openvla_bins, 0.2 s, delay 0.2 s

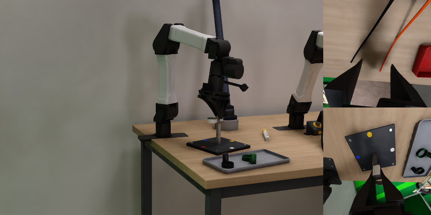R 214 29 1910, -14 99 8, 59 15 -79, 17. L 668 37 1913, -3 98 22, 97 -2 23, 75. Camera 509, 0 -98 -19

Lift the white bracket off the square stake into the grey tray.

149 135 106 130 102 126 23 128 128 128 128 128 128 255
